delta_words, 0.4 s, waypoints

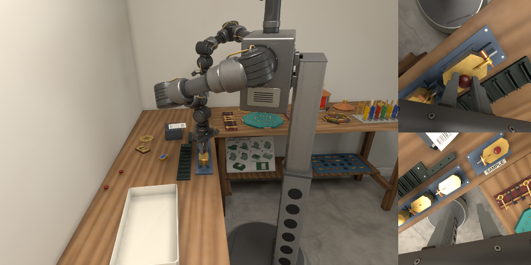R 22 479 1510, 0 100 0, 34 0 94, 40. L -5 670 1160, 0 100 0, -77 0 -64, 20. Base. Camera 762, -2 43 90, 100 4 0

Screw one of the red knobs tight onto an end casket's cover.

R right 0 L down 7 tipaway 0 close 20 B500500500
